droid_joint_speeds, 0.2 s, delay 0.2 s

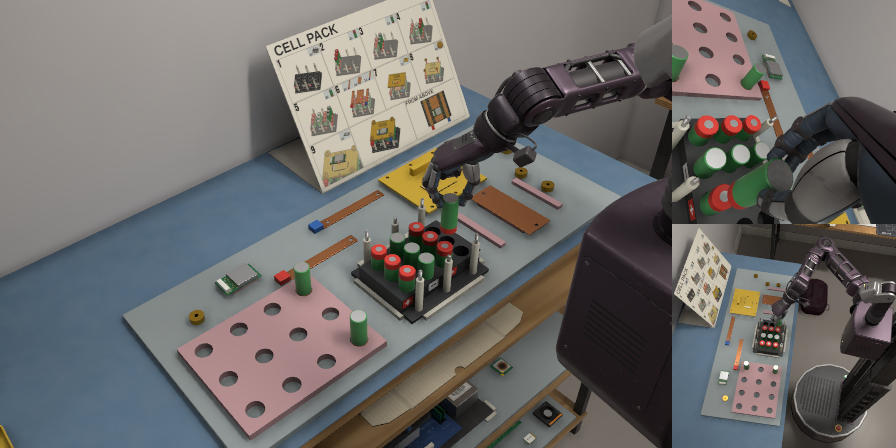R joints 94 48 -89 128 73 -61 38, 426 -39 1039, 1 0 -100, 67 74 1, 19, tips 13 24 104, 21 55 105, 6 56 105, -8 35 48, -18 35 43. Torso joints 678. Base. Camera -198 542 1708, 66 -39 -65, -54 -84 -4

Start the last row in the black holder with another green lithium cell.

[-0.28, 0.06, -0.10, -0.03, -0.32, 0.16, -0.02, 0.95, 0.000, 0.000, 0.000, 0.000, 0.000, 0.000, 0.000, 0.000, 0.000, 0.000, 0.000, 0.000, 0.000, 0.000, 0.000, 0.000, 0.000, 0.000, 0.00]
